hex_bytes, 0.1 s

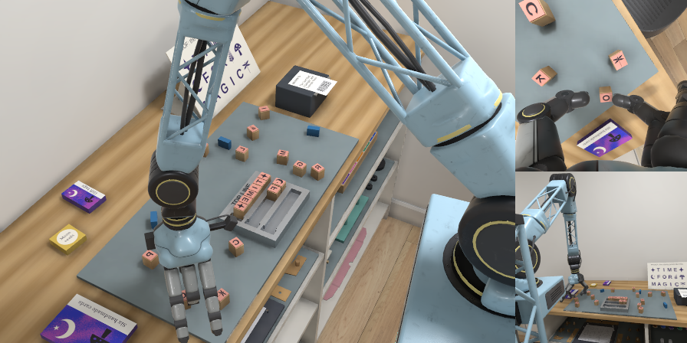R -132 936 704, 1 100 -3, 26 -3 -97, 35, tips 0 -31 158, 30 124 157, 0 28 160, -30 125 157. Base. Camera 996, 0 67 74, 100 0 0

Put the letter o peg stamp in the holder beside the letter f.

7CE82580D80C80E780C49800800800800800800800800800800800800800800800
